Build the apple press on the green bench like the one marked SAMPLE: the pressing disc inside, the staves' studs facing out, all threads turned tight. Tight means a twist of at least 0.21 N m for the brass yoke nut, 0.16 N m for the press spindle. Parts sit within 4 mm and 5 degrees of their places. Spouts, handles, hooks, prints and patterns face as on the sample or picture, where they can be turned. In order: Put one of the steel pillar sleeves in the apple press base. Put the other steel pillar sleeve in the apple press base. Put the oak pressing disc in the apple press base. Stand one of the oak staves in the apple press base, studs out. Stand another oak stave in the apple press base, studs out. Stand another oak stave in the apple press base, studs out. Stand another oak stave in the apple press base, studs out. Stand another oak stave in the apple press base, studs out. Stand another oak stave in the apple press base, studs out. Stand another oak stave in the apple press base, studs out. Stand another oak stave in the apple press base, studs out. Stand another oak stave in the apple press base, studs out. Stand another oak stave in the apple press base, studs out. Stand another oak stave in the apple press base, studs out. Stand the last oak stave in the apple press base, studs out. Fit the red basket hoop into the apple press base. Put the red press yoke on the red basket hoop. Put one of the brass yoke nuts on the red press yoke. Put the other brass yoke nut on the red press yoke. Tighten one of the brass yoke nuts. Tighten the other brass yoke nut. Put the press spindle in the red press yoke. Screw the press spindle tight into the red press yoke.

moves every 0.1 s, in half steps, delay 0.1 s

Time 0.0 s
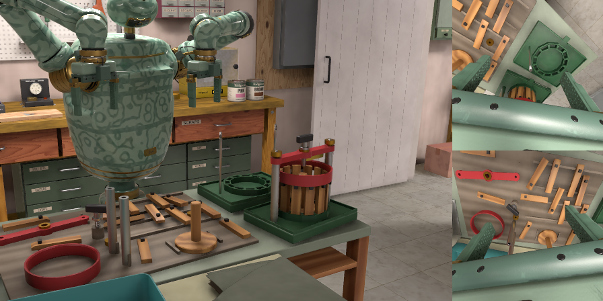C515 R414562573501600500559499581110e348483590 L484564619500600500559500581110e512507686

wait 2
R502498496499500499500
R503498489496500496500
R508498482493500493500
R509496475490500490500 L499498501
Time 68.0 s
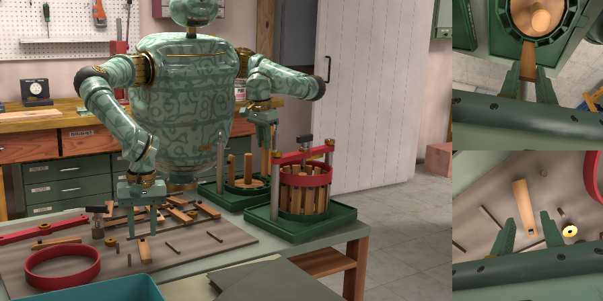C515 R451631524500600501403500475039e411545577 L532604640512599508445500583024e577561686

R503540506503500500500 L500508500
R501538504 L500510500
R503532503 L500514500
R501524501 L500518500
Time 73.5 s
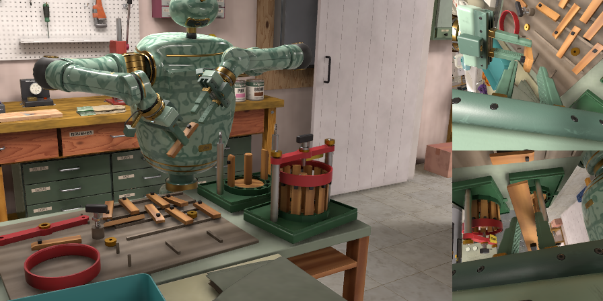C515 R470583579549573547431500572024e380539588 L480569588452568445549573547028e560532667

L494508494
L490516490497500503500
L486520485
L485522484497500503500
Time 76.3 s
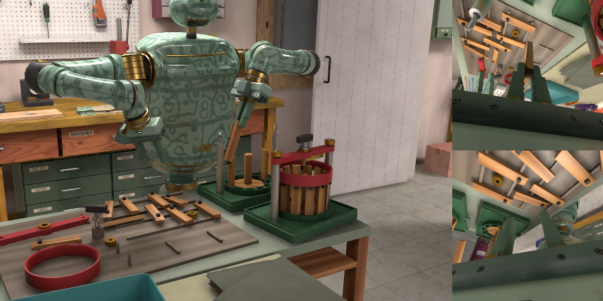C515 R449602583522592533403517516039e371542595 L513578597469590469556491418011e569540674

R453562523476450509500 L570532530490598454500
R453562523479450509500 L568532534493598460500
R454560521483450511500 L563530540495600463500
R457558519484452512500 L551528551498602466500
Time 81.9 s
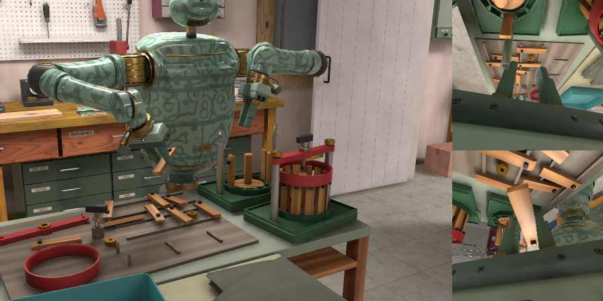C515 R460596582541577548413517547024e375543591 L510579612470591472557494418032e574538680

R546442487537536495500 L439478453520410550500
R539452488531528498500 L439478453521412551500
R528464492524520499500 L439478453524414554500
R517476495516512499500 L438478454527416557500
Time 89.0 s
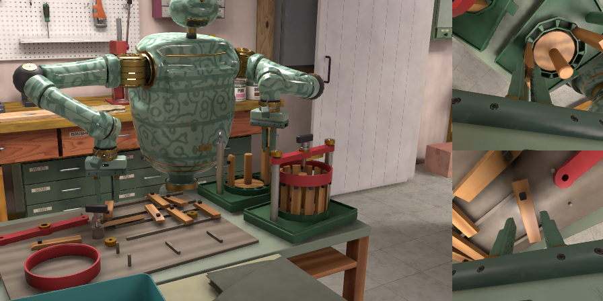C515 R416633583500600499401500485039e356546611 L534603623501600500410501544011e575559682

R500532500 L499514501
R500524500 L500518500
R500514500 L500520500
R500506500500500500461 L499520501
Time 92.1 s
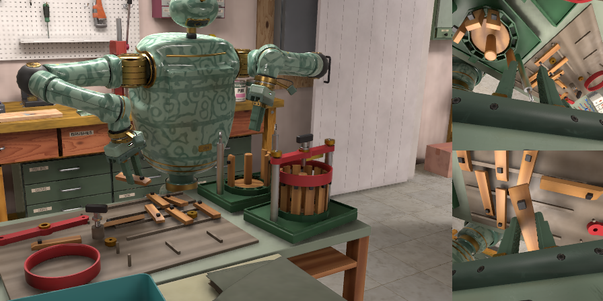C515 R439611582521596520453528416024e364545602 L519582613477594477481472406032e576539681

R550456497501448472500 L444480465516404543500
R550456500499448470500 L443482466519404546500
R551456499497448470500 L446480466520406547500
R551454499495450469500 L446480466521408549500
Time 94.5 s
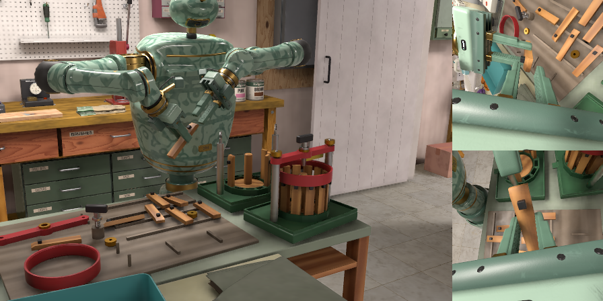C515 R472581580549573548570500428024e381541587 L480570587448568448548574547023e558530667

L483522485
L485520487499500501500
L486514491
L492508494500500500477
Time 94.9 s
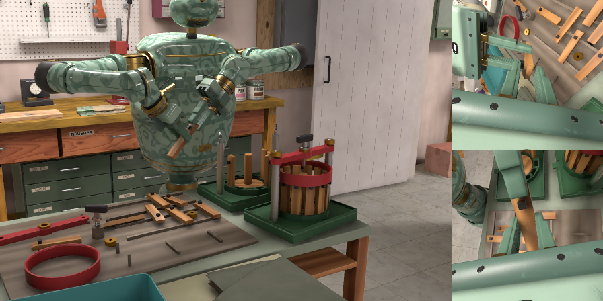C515 R472581580549573548570500428024e381541587 L476575584447567448548574547023e555533664

R500498503
hold
L497502500
R501496504499498499518
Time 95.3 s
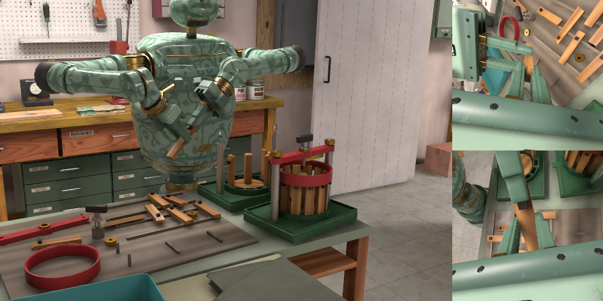C515 R472581580549573547570500428024e381541588 L476575583447567448548574547011e555534664

hold
hold
hold
R499498499 L501498501
R496494496 L504500504494506494500
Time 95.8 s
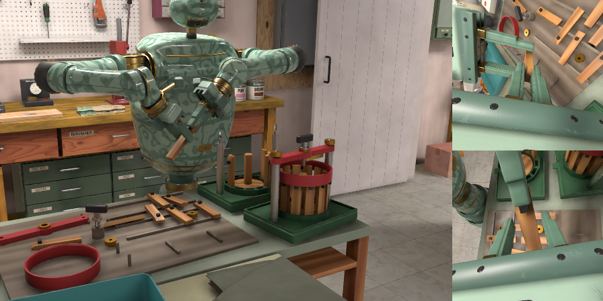C515 R472581580549573548570500429042e381541588 L476576583447567448548574547011e555534664

R490488493 L510502507489516486500
R481482485500502503500 L517504512481532471500
R471480478498502504500 L524508516474546458500
R458490471496504507500 L531510521467560448500
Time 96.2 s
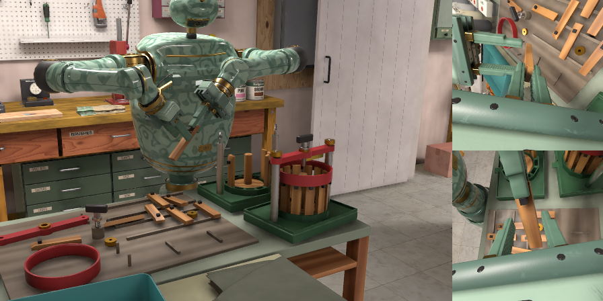C515 R469578578548574547570500428042e380540588 L478576585449570450565570531011e557535665

R447504467494504511497 L536512524463570444500
R440520466493506515500 L536512524465576442500
R437532466492506518500 L539512524465580442500
R437536466492508518500 L536512524466582444500
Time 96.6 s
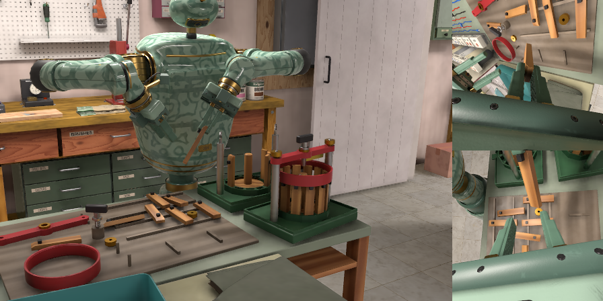C515 R457581570543580541566503425039e376541591 L487579590455578457589533468011e560537667

R436538467490508518500 L538512525467584445500
R436536467490508518500 L538512525472584447500
R434536466490508518500 L538512525473586448500
R436536464490508518500 L536510524474588453500
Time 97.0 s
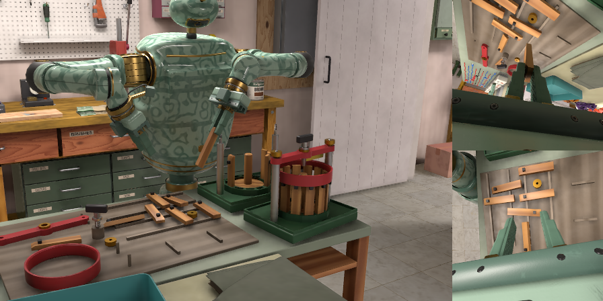C515 R445588564536587534562506421039e372542594 L493582594462585463564496424011e563540669

R434538466490508518500 L539510524476592454500e510504507
R436536467488508517500 L538512525477592456500
R436534467488508517500 L538512525478592457500
R434536466488510517500 L538512525483594459500
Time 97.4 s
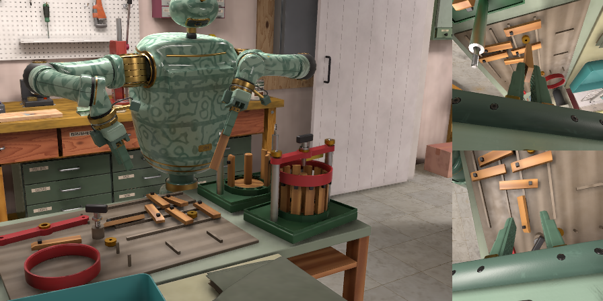C515 R432596556527593526556507417039e369543597 L501584599470591471499469405011e565542670

R437536466488510517500 L539510524485594461500
R437534466488508517500 L538510522488596464500
R437532466488508517500 L538510525490596466500
R436534467487510515500 L538510525490598469500
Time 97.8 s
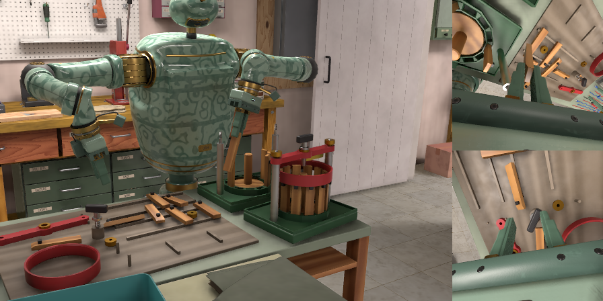C515 R418604549517597517550506413039e367544598 L509587604479596480432470433011e566544671

R434534466487510515500 L538510525492600472500
R434534466488510514500 L538512525496600473500
R437534466488508514500 L538510525498600474500
R444538470488508514500 L538510525499600476500
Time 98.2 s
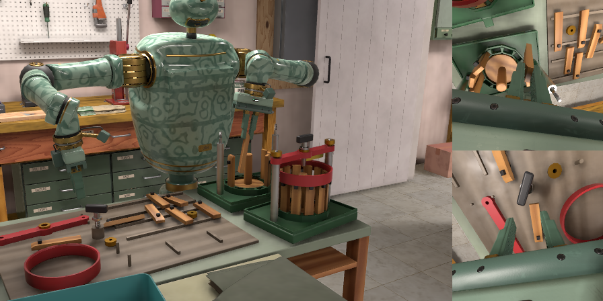C515 R403612540507600506542503409039e366545600 L518589610488599489401489507011e568548673

R451542475488508511500 L538510525502600479500
R464548482491506508500 L538516522505596482500
R476548487494502506500 L533526521507588485500
R489542494 L525536515506568489500
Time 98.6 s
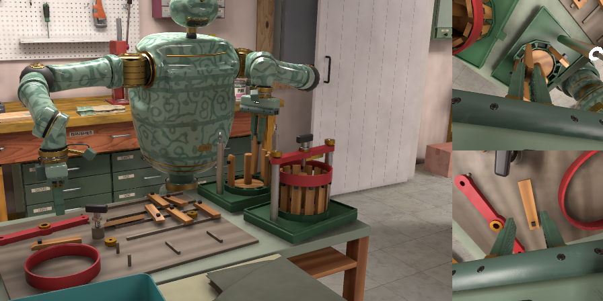C515 R396621536501600501538500408039e367546599 L525592614496600496422500563011e569553674

R496532498 L517542512504548493500
R501516501 L508540509503526497500
R501506501 L504532504501512499500
L501518501
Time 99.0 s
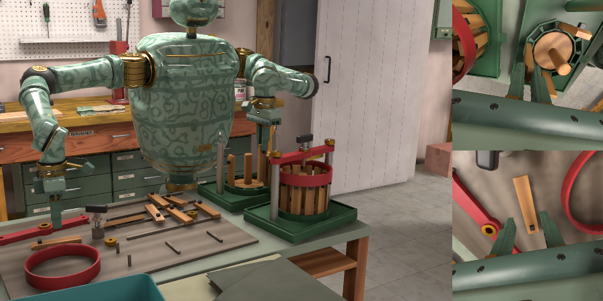C515 R395627535500600500538500408039e368546598 L529601616500600500445500583011e568560675

hold
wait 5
R501498501
hold
R500498500
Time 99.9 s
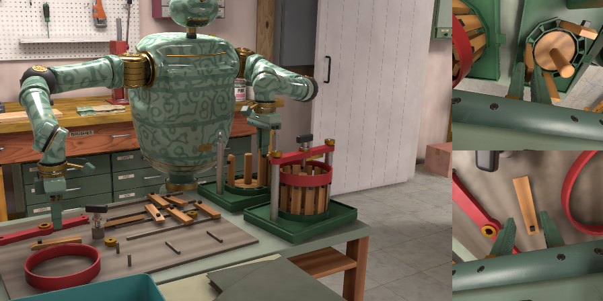C515 R395627535500600500538500408039e368546598 L529602616500600500445500583011e568560675

hold
R500500500
R500506500 L500500503
R499514501 L498502504
R500524503500502497500 L497504506497500500500
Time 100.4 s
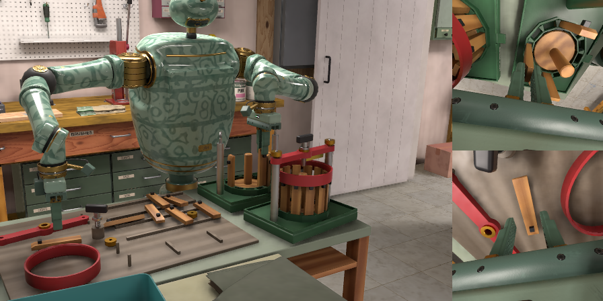C515 R395628535500600500538500408039e368547597 L528602616500600500445500584011e568560676

R500534503 L496506504
R499538501500502497500 L497508503
R499538501500500497500 L500512503
R500532500 L500516503
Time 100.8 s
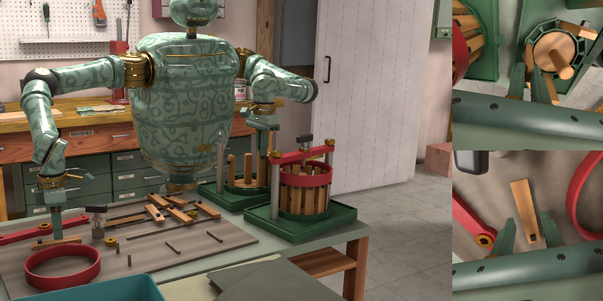C515 R395636535502600500537499407039e370548596 L528604617500600499445501584011e568562676

R500524503 L500518503
R501514501 L500520500
R501506501500500500461 L500520500
R500502500 L500516500
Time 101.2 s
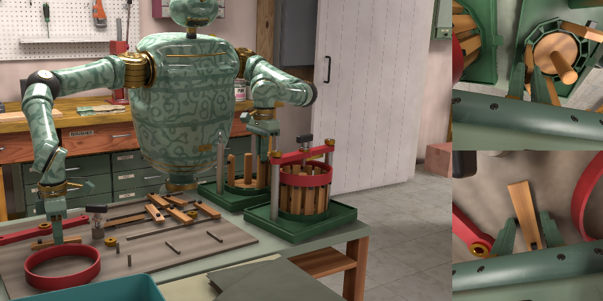C515 R395640535502600500537500407024e371549595 L528609617500600499445501584011e568565677

L499510501
hold
hold
hold
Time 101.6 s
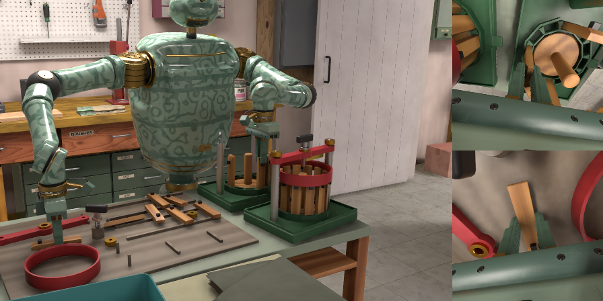C515 R395640535503600500537500407024e372549594 L528609617500600498445501584011e568566677

hold
hold
L501504501500500500513
hold
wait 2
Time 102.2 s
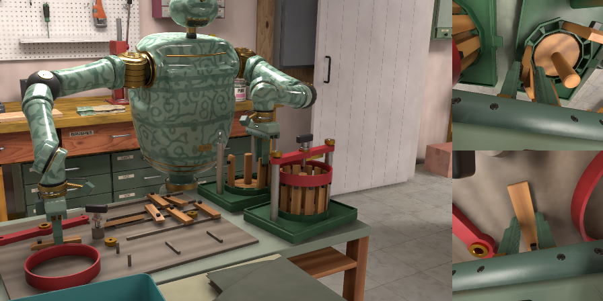C515 R395640535502600500537500407024e372549594 L528609617500600498445502584024e568566677

R500494500 L499496501501498501500
R500486500 L499484501500496503500
R501470501501506499500 L500466500498484504500
R503452503503514497500 L500448500497466506500
R501436504507524496500 L497440500497442508500
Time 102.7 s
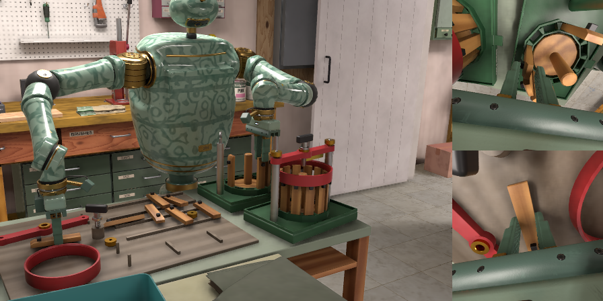C515 R395635535503600501535500406024e370548596 L528605617498600498438501579024e569561677

R501424501509538495500 L497440500497420514500
R506422506513550493500 L496444498498404518500
R511422509516558493500 L493446496499396523500
R522432515517560495500 L485454493504394524500
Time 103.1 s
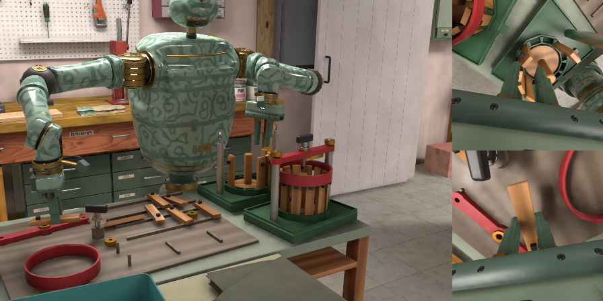C515 R397618537510599508501508400024e367546598 L527591616489599491403491521024e574551679

R538444522517562495500 L478462488506394527500
R553456530520562495500 L469470482509394527508
R564464536521560496500 L461476479512396530500
R571470540523560498500 L454482475513398531500
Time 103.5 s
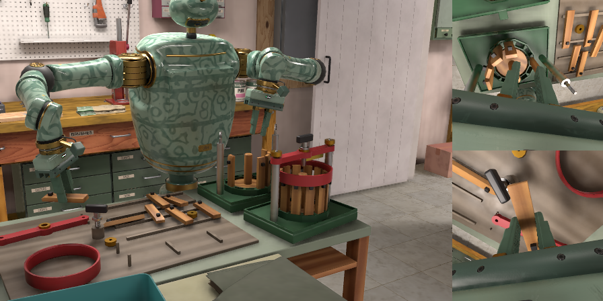C515 R407608542518597516458522412024e367545599 L521585612478596484419473448032e574543679

R572474542524560499500 L454482472516398534500
R571474543525560501500 L453482473520400536500
R572472542527558502500 L455482473522400537500
R572472542527558502500 L454482475524402537500
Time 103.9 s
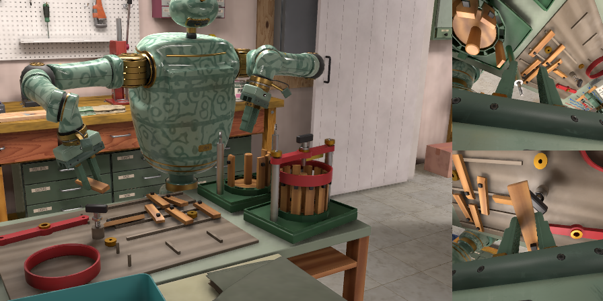C515 R420603550524594523429533438024e367544598 L512582607469593478473470409032e572539677

R572472542528558504500 L453482473527404540500
R571472543530558505500 L453482473530406543500
R572470542531558506500 L454482472533406546500
R571470540532556508500 L455482473536408546500
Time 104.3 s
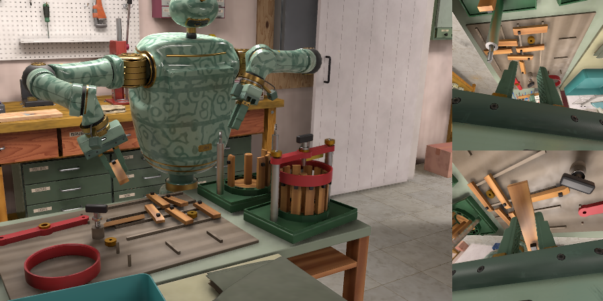C515 R435597559532590530410539480024e369544596 L502578601460587471545492411032e569535674

R572470542535554508500 L454480475537410548500
R572470542537554509500e517494483 L454480475541412549500
R572470542535554511500e519490482 L454480475544414552500
R571470540536552512500 L455480473544416552500
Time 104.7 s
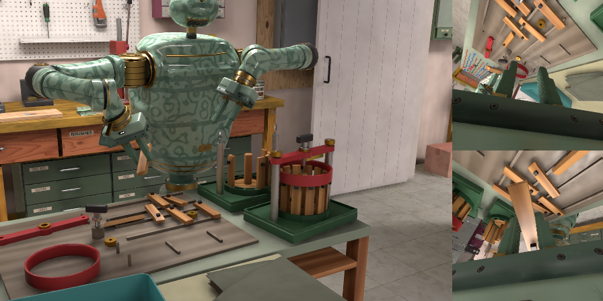C515 R452591568540583539409530530024e373543593 L492574595449579465585540467032e564530671

R572472542538552514500 L454482475547416555500
R568472540538548514500 L457480475545424554500
R561474536534540512500 L461482479543436548500e478476491
R547480530528532509500 L471486484534450539500
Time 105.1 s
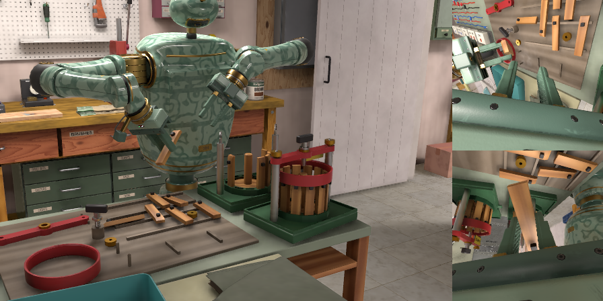C515 R466585576546576545423509563024e378543589 L483570589442571460565570529032e560526668

R532486519520522506500 L479490490523466527500
R518492510511514503500 L489496494514480515500
L496498498506492506500
hold
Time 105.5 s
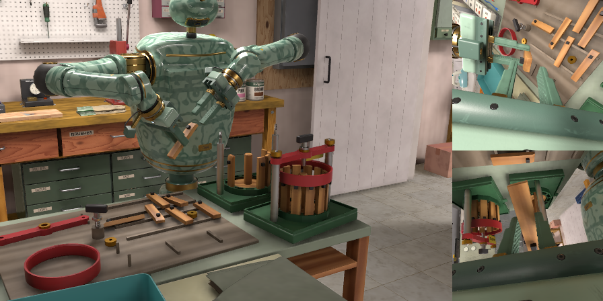C515 R471583579549573547431500572024e380543588 L480569588440568458549573548032e557524668

hold
R499498501
L500500500500500500491
L497502497
L494508494
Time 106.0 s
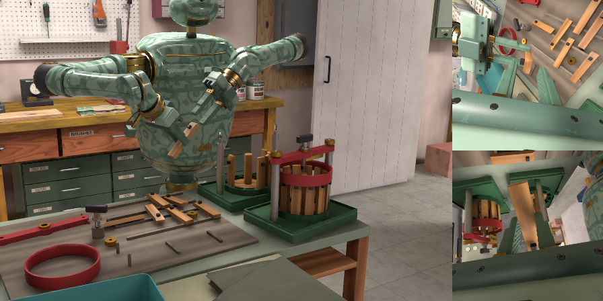C515 R470583579549573547431500572024e380543588 L480570587440568458548573548023e557524667

L489514491499502499500
L488520487
L486520485
L485518487500502500500
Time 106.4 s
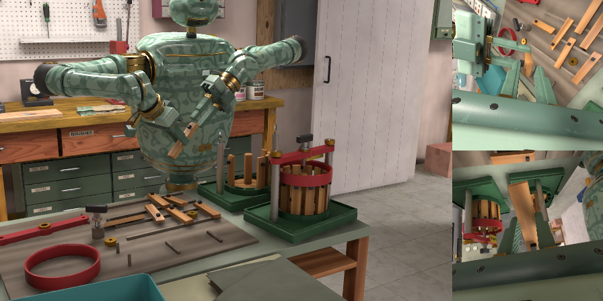C515 R470583579549573547431500572024e380543588 L477573585440568458549573547023e555528665

L489512491
L493508496500500500477
L496504498
hold
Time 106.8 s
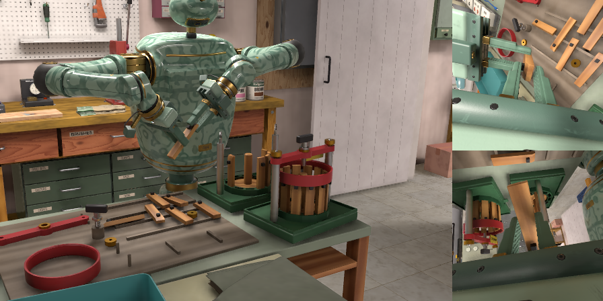C515 R470584578549573547431500572024e380543588 L476575583439568458549573547011e553529664

hold
R503496503500500500518
hold
hold
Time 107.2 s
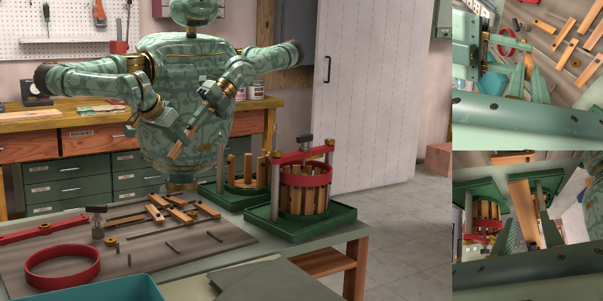C515 R470583579549574547431500572042e380543588 L476575583439568458549573547011e553529663

hold
R499498501 L501500501
R494492497499498499500 L511504506507496499500
R492488491496496498500 L525510512517490498500
R493496490486488500500 L549520523530480494500
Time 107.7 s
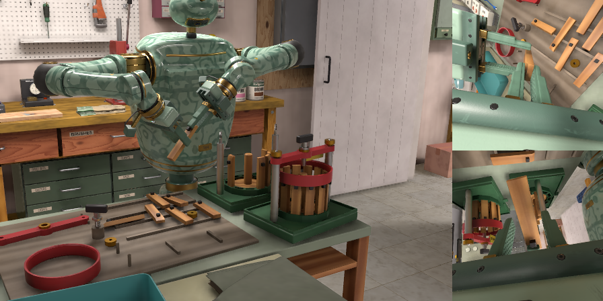C515 R470582578549574547430501571042e380542588 L477576584440569460549571550011e553528664

R500512494475476499494 L571532532544468488500
R516542502459458500500 L592538539553458483500
R529570511446442501500 L605542544560450479500e501468510
R541592519442430503500 L611546547559444475500e507486507
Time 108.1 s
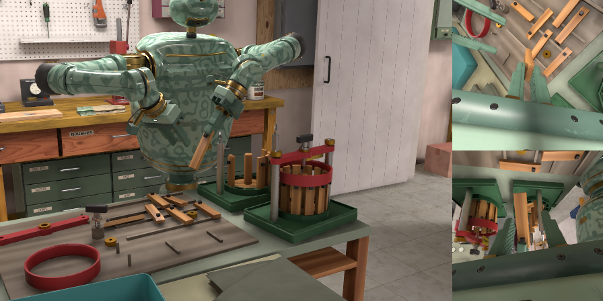C515 R471588577539583539416515552042e385542585 L493583590456585471537546580011e555521667

R545598524442424506500 L609546548554444473500e506498503
R546602525445418511500 L599546555545448471500e506492506
R545600524449418516500 L580548562536456474500
R542590521459426517500 L554546562523468481500
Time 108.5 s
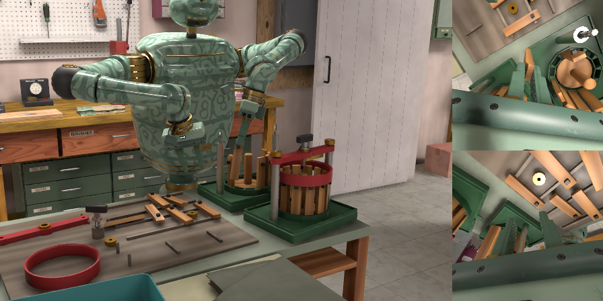C515 R480609582517597518402519491036e402545578 L514593601480598492506510599011e556520668

R536576518468434519500 L532542560515480486500
R527554513477452516500 L513530548
R514534509486470511500 L502520534
R506516506493486504500 L498508518
